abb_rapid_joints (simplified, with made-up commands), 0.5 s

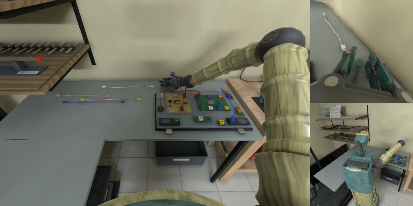R joints 114 35 23 85 93 -24 24, 984 -279 903, 73 54 -42, 59 -81 0, 35. Torso joints 639. Base. Head -12 42. Camera 132 -19 1494, 72 -16 -67, -21 -98 0
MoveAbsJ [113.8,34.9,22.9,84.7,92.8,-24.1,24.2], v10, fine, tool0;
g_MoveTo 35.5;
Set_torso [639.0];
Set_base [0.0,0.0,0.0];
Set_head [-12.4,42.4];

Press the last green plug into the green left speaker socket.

MoveAbsJ [112.4,34.8,24.1,84.2,96.0,-23.5,21.2], v30, fine, tool0;
g_MoveTo 23.6;
Set_base [0.1,0.0,0.0];
